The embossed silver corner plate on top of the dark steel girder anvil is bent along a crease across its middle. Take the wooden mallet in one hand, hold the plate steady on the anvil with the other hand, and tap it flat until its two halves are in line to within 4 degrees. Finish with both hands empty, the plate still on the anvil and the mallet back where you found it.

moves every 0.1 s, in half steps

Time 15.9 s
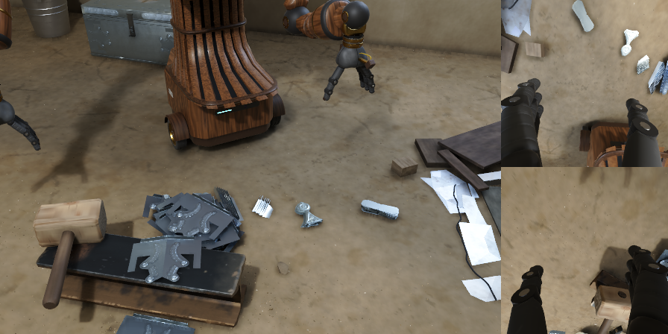C535 R325680536500600500591500541126t500425645i523574647m500574647r477574647e341561594 L571667588500600500409500459126t500576645i523426647m500426647r477426647e538636662

hold
Rt500498499i500503499m500503499r500503499
Rt500490494i500510495m500510495r500510495
Rt500480487i500520489m500520489r500520489
Rt500476482i500524484m500524484r500524484
Rt500480484i500520486m500520486r500520486
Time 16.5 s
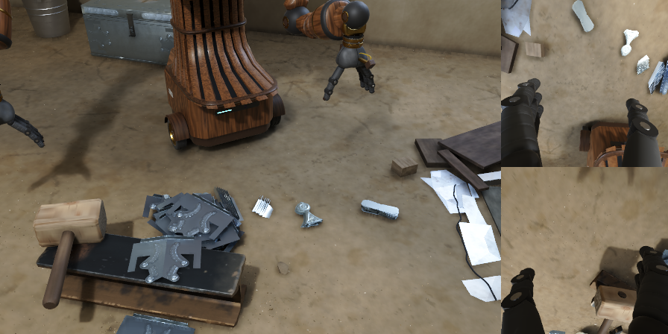C535 R325680536500600500591500541126t500411636i523590638m500590638r477590638e341561594 L571667588500600500409500459126t500576645i523426647m500426647r477426647e538636662

hold
Ri500506495m500506495r500506495
hold
Rt500501501i500500499m500500499r500500499
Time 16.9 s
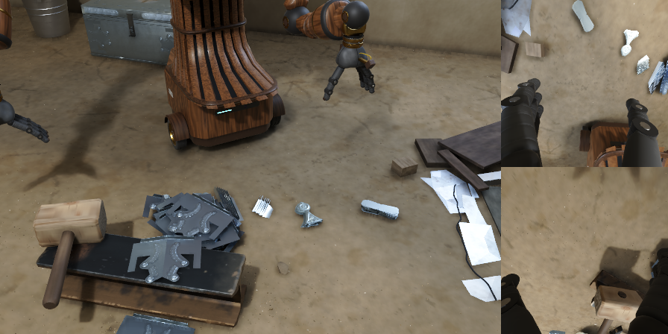C535 R325680536500600500591500541126t500399626i523602629m500602629r477602629e341561594 L571667588500600500409500459126t500576645i523426647m500426647r477426647e538636662

R507496496502498499500t500505504i500494503m500494503r500494503 L501500497500502500500
R515492490503496498500t500505505i500494504m500494504r500494504 L499500491498506501500
R531484478506490499500t500505504i500494503m500494503r500494503 L501500483494512501500
R548476468506484499500t500504504i500496502m500496502r500496502 L502500473492520503500
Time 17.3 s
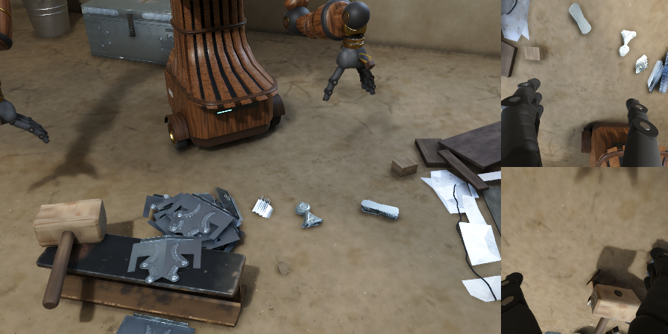C535 R328679534501600503589498545126t500402630i523595633m500595633r477595633e341563595 L571667585499600498407499464126t500576645i523426647m500426647r477426647e538636661

R563468458506482499500t500503502i500498501m500498501r500498501 L502500466492526503500
R574462449503478498500t500509506i500495503m500495503r500495503 L502500458488530503500
R581460445498474497500t500503502i500498502m500498502r500498502 L503500456486534504500
R582458446495474496500t500506504i500495503m500495503r500495503 L505498455487534501500
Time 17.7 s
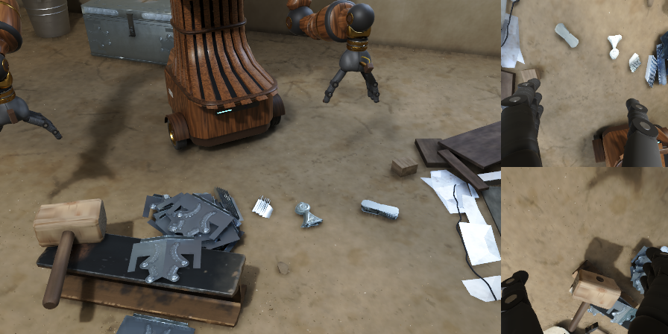C535 R344671523502600505581496559126t500408634i523591636m500591636r477591636e342568594 L572668577496599491401494486126t500576645i523426647m500426647r477426647e541635657

R582458446495476496500t500498499i500501499m500501499r500501499 L504496453487532501500
R582460446494476494500 L502496454485532502500
R582460446494474494500i500503498m500503498r500503498 L502496454484532501500
R582460446495474496500 L502496454485532498500
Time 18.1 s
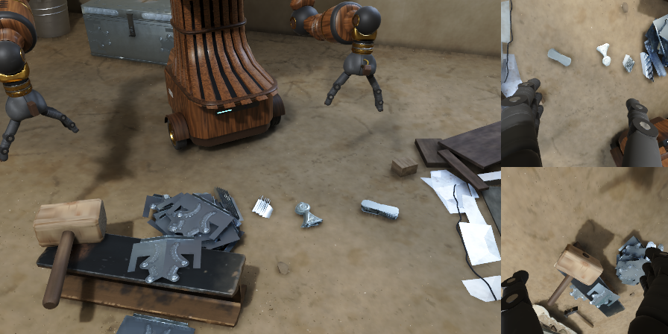C535 R362662512505600502568496574126t500407633i523591635m500591635r477591635e347578592 L572667566491598482401493511126t500576645i523426647m500426647r477426647e543633652

R582460446496474498500 L502492454485532498500
R581460445497474499500 L502492454483532499500
R582458446498474501500 L502490454483532499500
R584460445498474501500 L502490454483532499500
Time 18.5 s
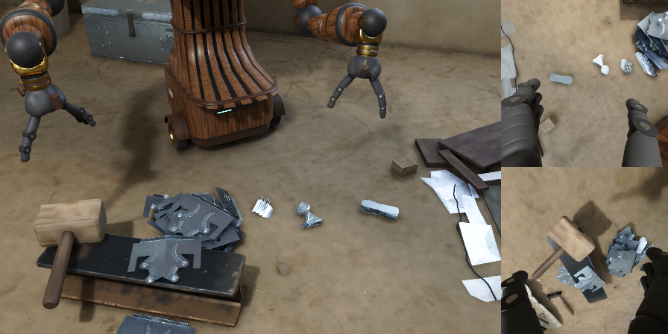C535 R380653500505600501552496586126t500407633i523592635m500592635r477592635e360594583 L572665556487595473407497536126t500576645i523426647m500426647r477426647e546631647

R584460445498474501500 L504488453482532497500
R582460446497474502500 L503488456481530496500
R582458446498474504500 L503484456481530496500
R584458445496474505500 L502484454481530496500
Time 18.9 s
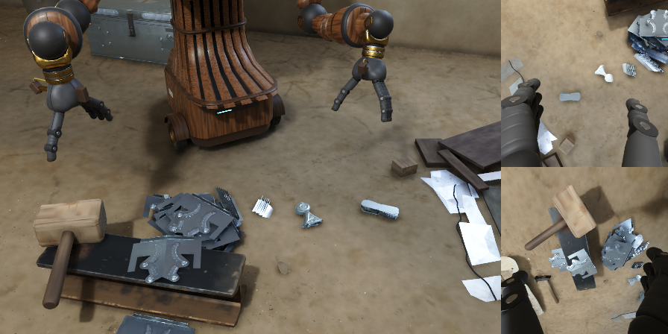C535 R398644488504600500533498594126t500407633i523592635m500592635r477592635e380602570 L573663545482591464418506557126t500576645i523426647m500426647r477426647e549629642

R584460445495474508500 L504482453480528494500
R582460446495476508500 L505482455480528494500
R582458446495476508500 L505480455479528492500
R582458446495478508500 L505478455479528492500
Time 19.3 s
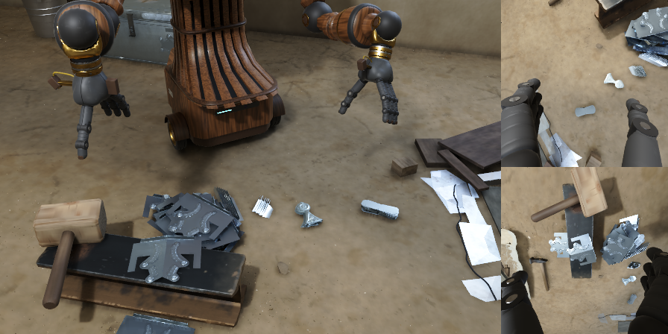C535 R416635476499600498514502599126t500407633i523592635m500592635r477592635e402601558 L574659535477586455433520571126t500576645i523426647m500426647r477426647e552626637

R578462451494480509500 L503476456478526490500
R568466458494482509500 L505476455476526492500
R551474468495486508500 L505476455476526492500
R536482478496492505500 L507472455476524489500
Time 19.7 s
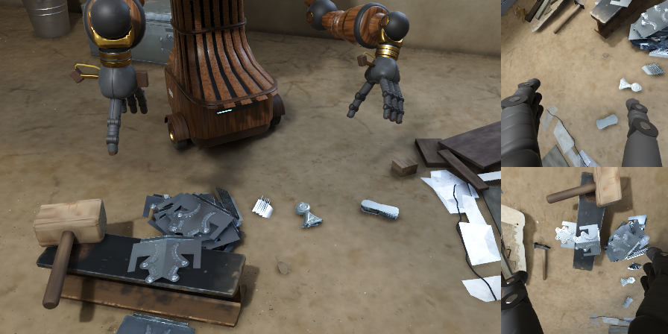C535 R431628466494600494501506600126t500407633i523592635m500592635r477592635e419594551 L575653524473579445450537579126t500576645i523426647m500426647r477426647e555622633

R519490488497496502500 L508470457475522487500
R507496496 L508468457475522487500
L510468456474522485500
R500500500 L511468458474522485500
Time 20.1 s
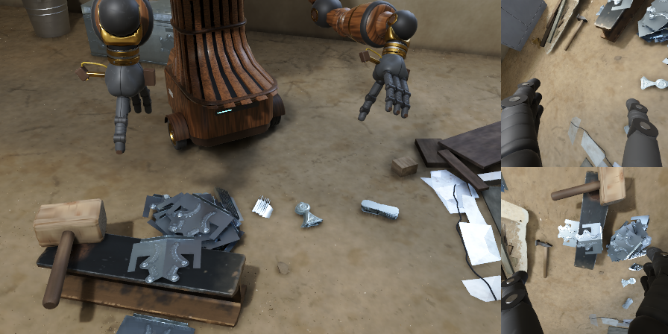C535 R434627465493599493499507600126t500407633i523592635m500592635r477592635e422593550 L577647514470571436469556577126t500576645i523426647m500426647r477426647e558618628

L512466459474520485500
L514464458473518484500
L514462458472516482500
L515462460474516481500
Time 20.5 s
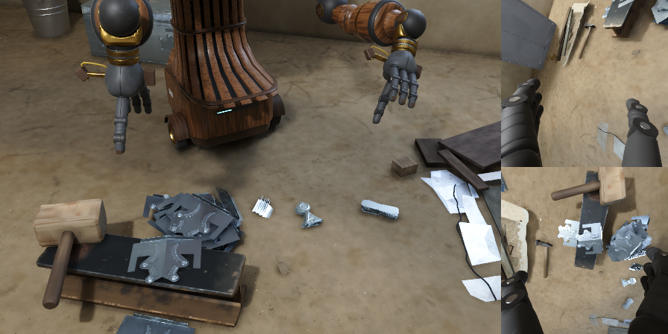C535 R434627465493599493499507600126t500407633i523592635m500592635r477592635e422593550 L580639505469561428488573567126t500576645i523426647m500426647r477426647e561614623

L518462461474514481500
L518458461474514481500
L519458462473512479500
L522456463473510479500
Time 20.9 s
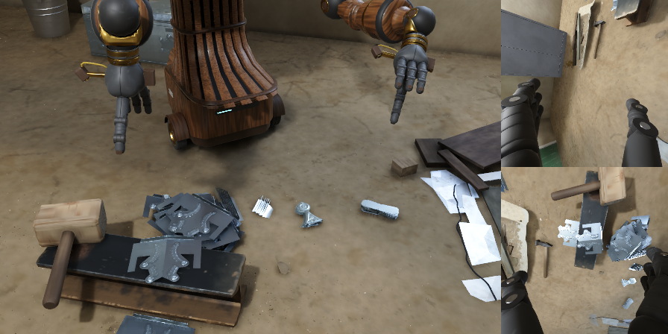C535 R434627465493599493499507600126t500407633i523592635m500592635r477592635e422593550 L584630496469551420507585552126t500576645i523426647m500426647r477426647e564609619

L523456465475508478500
L524456464473508476500
L525456465475506475500
L529452468475504475500
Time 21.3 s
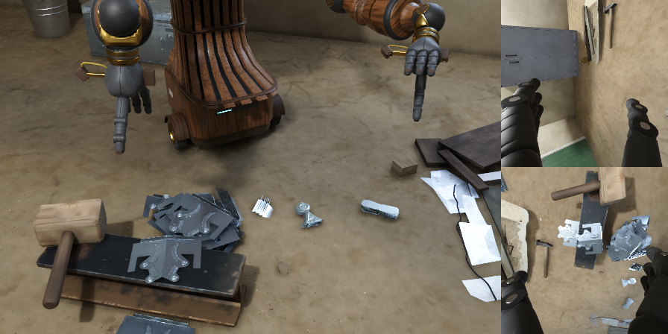C535 R434627465493599493499507600126t500407633i523592635m500592635r477592635e422593550 L589620488472540413525591534126t500576645i523426647m500426647r477426647e566603615

L530452469474504474500
L531454471476502473500
L531456474479500473500
L528460477481498477500
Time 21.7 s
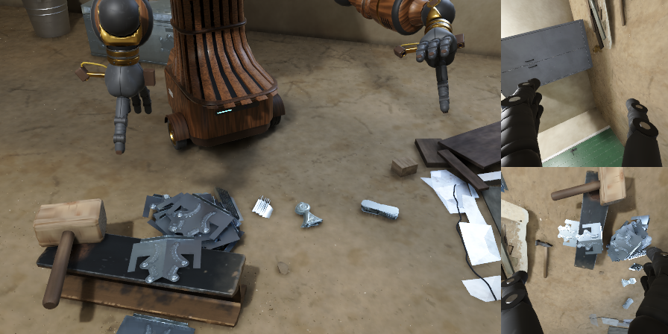C535 R434627465493599493499507600126t500407633i523592635m500592635r477592635e422593550 L596610481477529407544588517126t500576645i523426647m500426647r477426647e569596611

L521470485487498482500
L514480489491498489500
L508488495494500494500
L503494498
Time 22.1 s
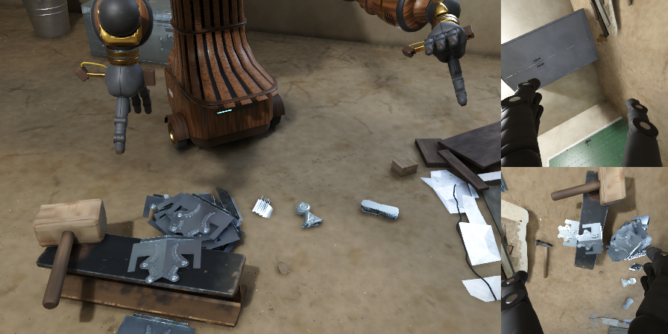C535 R433627465493599493499507600126t500407633i523592635m500592635r477592635e422593550 L600605478480524405552585510126t500576645i523426647m500426647r477426647e570593609

hold
hold
L498500501
R500500500 L498502501
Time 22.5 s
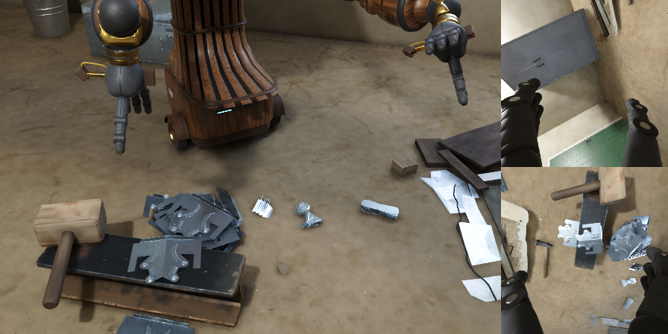C535 R434627465493599493499507600126t500407633i523592635m500592635r477592635e422593550 L600605478480524405552585510126t500576645i523426647m500426647r477426647e570593609

R500508500e502506499 L498508501e498512501
R500516500e502516499 L500516500e498520501
R500524500e500526500 L500526500e500528500
R500530500e500532500 L500532500e500534500
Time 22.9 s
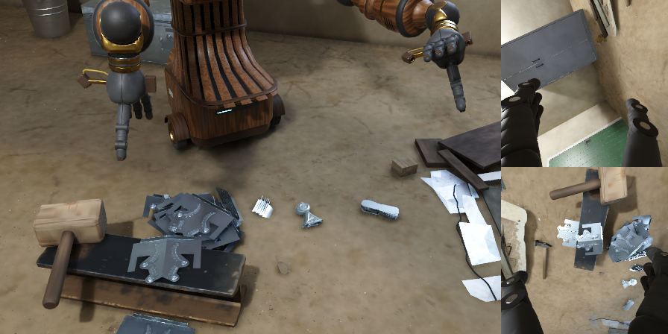C535 R434631465493599493499507600126t500407633i523592635m500592635r477592635e422596550 L599610478480524405552585510126t500576645i523426647m500426647r477426647e570596609

R498540501e500538500 L500538500e500540500
R500548500e500544500 L500546500e500542500
R500554500e501546502 L500552500e498544501
R501546502e500544500 L500548500e498544501
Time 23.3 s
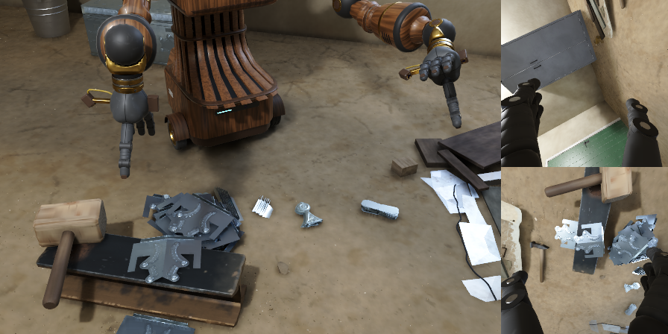C535 R433642465493599493499507600126t500407633i523592635m500592635r477592635e422606550 L600621478480524405552585510126t500576645i523426647m500426647r477426647e570605609

R501542502e500542500 L500542500e498544501
R500540500e500540500 L500540500e500544500
R498542501e500542500 L500540500e500544500
R498540501e500542500 L500542500e500544500
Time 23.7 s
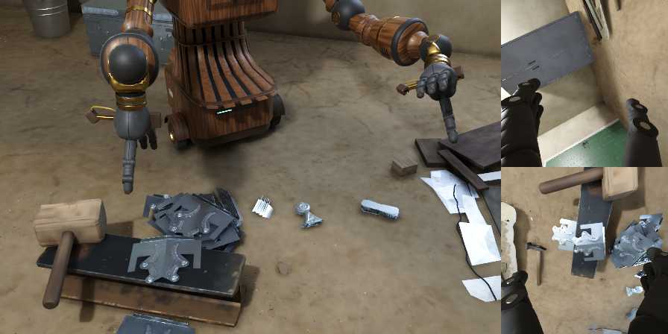C535 R433652465493599493499507600126t500407633i523592635m500592635r477592635e422615550 L600630478480524405552585510126t500576645i523426647m500426647r477426647e570615609

R500542500e500542500 L500542500e498544501
R500542500e502542499 L501542502e498544501
R500540500e502540499 L500540500e498544501
R500540500e500542500 L500540500e500544500
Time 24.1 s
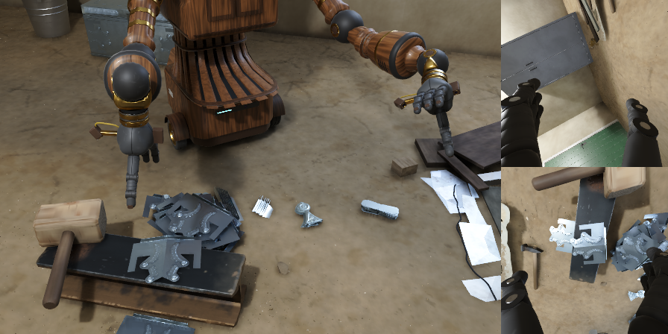C535 R433661465493599493499507600126t500407633i523592635m500592635r477592635e422625550 L600639478480524405552585510126t500576645i523426647m500426647r477426647e570625609

R500542500e500544500 L500542500e500544500
R500544500e500544500 L500544500e498544501
R500544500e500542500 L500544500e498544501
R501540502e500542500 L500540500e498544501
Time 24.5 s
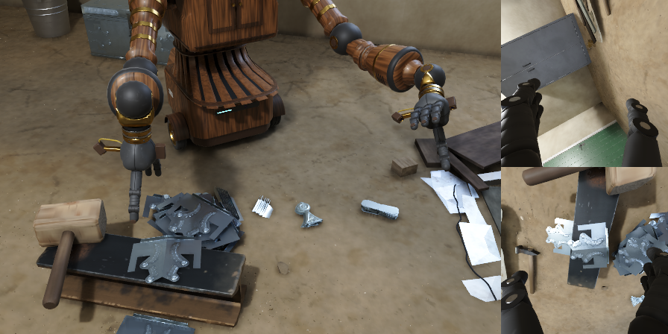C535 R433671465493599493499507600126t500407633i523592635m500592635r477592635e422634550 L600649478480524405552585510126t500576645i523426647m500426647r477426647e570634609

R501540502e500542500 L500540500e498544501
R500540500e500542500 L500540500e498544501
R500544500e500542500 L500544500e498544501
R500542500e500542500 L500542500e498544501
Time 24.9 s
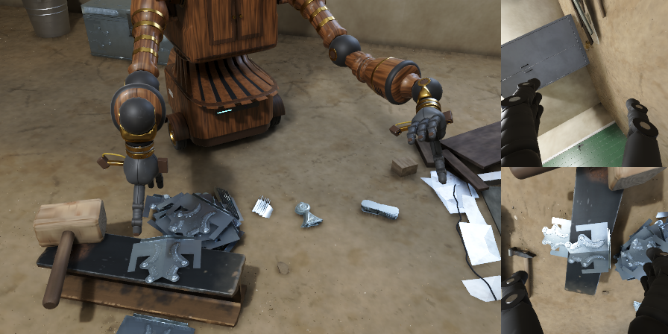C535 R434680465493599493499507600126t500407633i523592635m500592635r477592635e422644550 L600659478480524405552585510126t500576645i523426647m500426647r477426647e570644609

R500542500e500542500 L500542500e498544501
R500544500e500542500 L500544500e498544501
R498542501e500542500 L500542500e498544501
R498540501e500542500 L500540500e498544501
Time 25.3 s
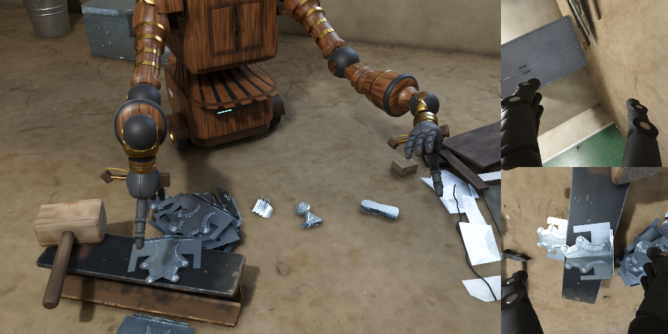C535 R433690465493599493499507600126t500407633i523592635m500592635r477592635e422653550 L600668478480524405552585510126t500576645i523426647m500426647r477426647e570653609

R500540500e500542500 L500540500e498544501
R500538500e502540499 L500538500e498544501
R500532500e501538497 L500530500e500544500
R500522500e501530497 L501522502e500534500
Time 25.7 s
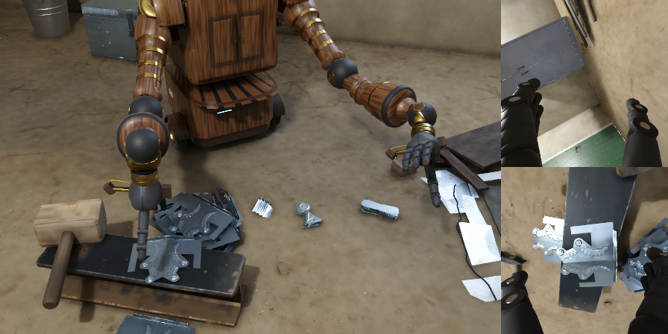C535 R433698465493600493499507600126t500407633i523592635m500592635r477592635e422663550 L599676478480524405552585510126t500576645i523426647m500426647r477426647e570663609

R500514500e500516500 L501514502e500520500
hold
hold
hold
hold
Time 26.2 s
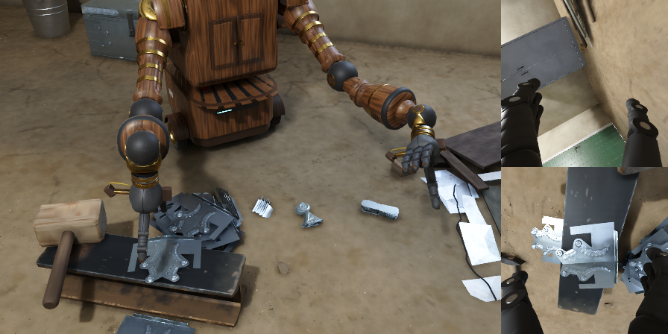C535 R433699465493599493499507600126t500407633i523592635m500592635r477592635e422665550 L600677478480524405552585510126t500576645i523426647m500426647r477426647e570665609

R504508502501500497500
R508518502502498492500
R513534501502498485500
R515544502502500477500
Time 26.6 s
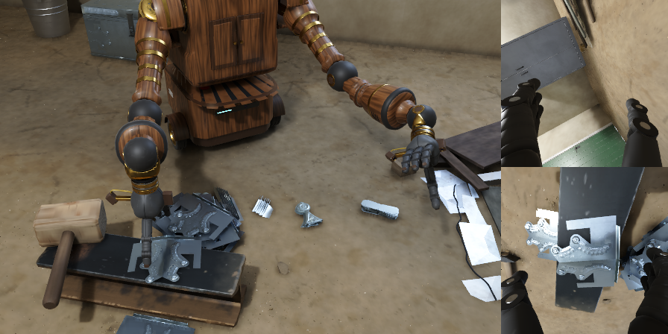C535 R436704465502600494499506600126t500407633i523592635m500592635r477592635e421666550 L600677478480524405552585510126t500576645i523426647m500426647r477426647e570665609

R518554503504500476500
R518554503502498477500
R513546501501498483500 L500500500
R508536502501500490500
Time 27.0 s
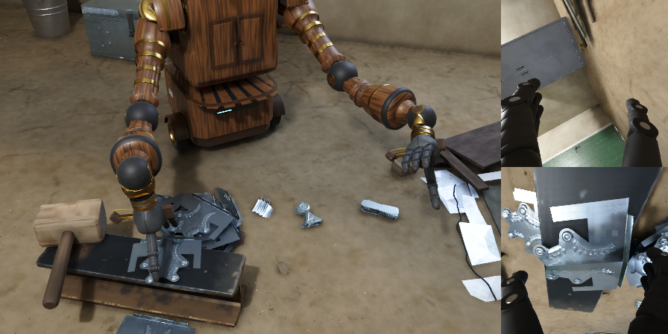C535 R439715465516599496499504600126t500407633i523592635m500592635r477592635e418668552 L600677478480524405552585510126t500576645i523426647m500426647r477426647e570665609

R506522501501500494500
R501512502
R499502498
hold
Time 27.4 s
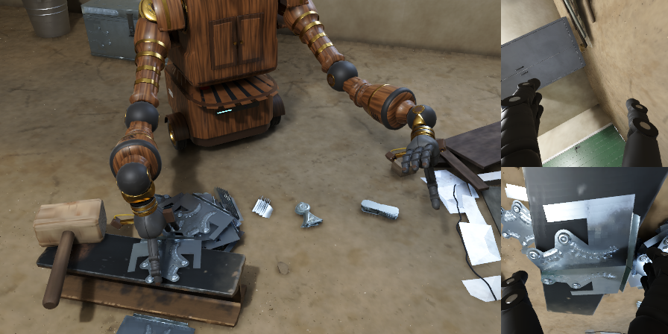C535 R440717466517598497499503600126t500407633i523592635m500592635r477592635e418668552 L600677478480524405552585510126t500576645i523426647m500426647r477426647e570665609

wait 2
Rt500503503i500496503m500496503r500496503
Rt500511508i500488508m500488508r500488508
Rt500512508i500488508m500488508r500488508
Rt500514509i500489508m500489508r500489508
